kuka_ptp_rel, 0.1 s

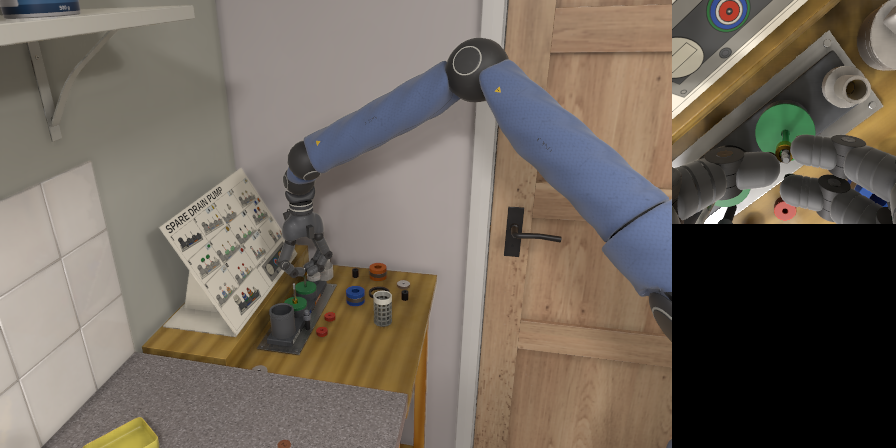R joints -30 132 -19 78 -39 45 -99, 630 -915 92, 0 0 -100, -92 -40 0, 3, tips 0 -15 159, 15 14 160, -15 8 159. Torso joints 590. Base. Camera 701 365 795, -11 -91 -40, -99 14 -4

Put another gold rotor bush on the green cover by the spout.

PTP_REL {A1 -0.55, A2 -0.45, A3 0.31, A4 0.17, A5 0.34, A6 -0.69, A7 0.25}
GRIP(0.0)
